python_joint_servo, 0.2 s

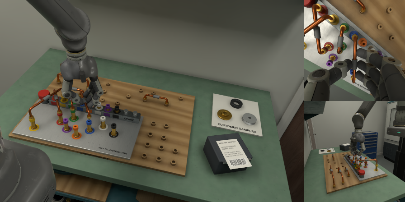R joints -39 41 -39 119 34 38 12, 529 37 125, 3 -4 -100, 62 -78 5, 8, tips 0 -16 176, 30 13 178, 0 16 178, -30 13 178. Torso joints 927. Base. Camera -120 -318 758, 75 13 -65, 26 -96 9
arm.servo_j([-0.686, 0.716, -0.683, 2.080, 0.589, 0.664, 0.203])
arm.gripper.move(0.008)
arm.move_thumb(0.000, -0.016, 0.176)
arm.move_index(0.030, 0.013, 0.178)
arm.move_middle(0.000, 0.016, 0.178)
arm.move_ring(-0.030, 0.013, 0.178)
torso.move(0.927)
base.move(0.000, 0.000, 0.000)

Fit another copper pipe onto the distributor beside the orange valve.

arm.servo_j([-0.685, 0.717, -0.680, 2.080, 0.589, 0.666, 0.202])
arm.gripper.move(0.000)
arm.move_thumb(0.000, -0.007, 0.172)
arm.move_index(0.030, 0.007, 0.176)
arm.move_middle(0.000, 0.011, 0.176)
arm.move_ring(-0.030, 0.010, 0.177)
